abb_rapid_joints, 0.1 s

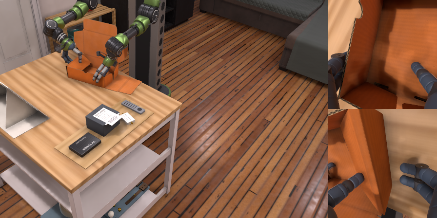R joints 5 23 63 60 -92 87, 592 -122 53, -3 34 -94, -3 -94 -34, 57, tips 0 -38 135, 12 36 136, -12 36 137. L joints -5 27 58 25 -103 4, 637 75 39, 36 -37 -86, -93 -16 -32, 99, tips 0 60 145, 12 -55 147, -12 -57 147. Torso joints 668. Base. Camera 1905 957 1051, -73 -28 -63, -40 91 6
T_ROB_R: MoveAbsJ [4.9,22.8,63.2,59.7,-92.4,86.7], vmax, fine, tool0;
T_ROB_R: g_MoveTo 57.3;
T_ROB_R: Set_thumb [0.0,-38.2,134.9];
T_ROB_R: Set_index [11.5,36.3,136.2];
T_ROB_R: Set_middle [-11.5,36.1,136.6];
T_ROB_L: MoveAbsJ [-5.5,27.5,58.4,25.1,-103.0,4.4], vmax, fine, tool0;
T_ROB_L: g_MoveTo 99.4;
T_ROB_L: Set_thumb [0.0,60.5,144.9];
T_ROB_L: Set_index [11.5,-55.4,146.9];
T_ROB_L: Set_middle [-11.5,-56.5,146.7];
Set_torso [668.1];
Set_base [0.0,0.0,0.0];

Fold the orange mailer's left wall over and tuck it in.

T_ROB_R: MoveAbsJ [2.0,24.6,61.4,56.8,-86.6,79.6], vmax, fine, tool0;
T_ROB_R: g_MoveTo 54.1;
T_ROB_R: Set_thumb [0.0,-34.7,135.4];
T_ROB_R: Set_index [11.5,36.2,136.3];
T_ROB_R: Set_middle [-11.5,36.2,136.5];
T_ROB_L: MoveAbsJ [-5.8,26.2,58.8,24.1,-99.8,3.7], vmax, fine, tool0;
T_ROB_L: g_MoveTo 98.1;
T_ROB_L: Set_thumb [0.0,60.2,146.1];
T_ROB_L: Set_index [11.5,-55.0,147.0];
T_ROB_L: Set_middle [-11.5,-55.0,147.0];
Set_torso [667.0];
